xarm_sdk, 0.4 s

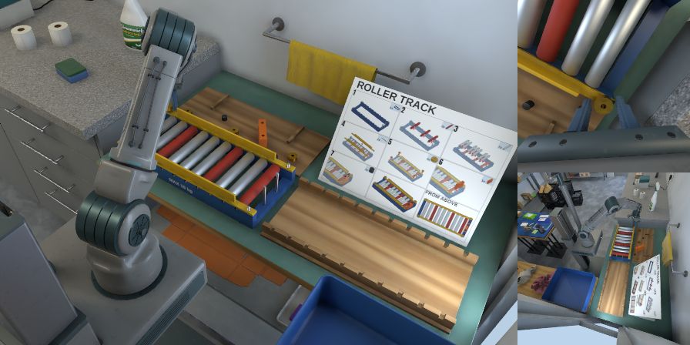R 540 324 80, 0 0 -100, -58 82 0, 40. Base. Camera -247 -539 912, 59 39 -70, 56 -83 1
arm.set_servo_cartesian([539.9, 324.0, 80.5, -179.8, 0.0, -144.7])
arm.set_gripper_position(308)
base.move(0.0, 0.0, 0.0)

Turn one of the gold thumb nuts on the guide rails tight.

arm.set_servo_cartesian([540.2, 324.0, 80.3, -179.7, -0.1, -134.8])
arm.set_gripper_position(0)
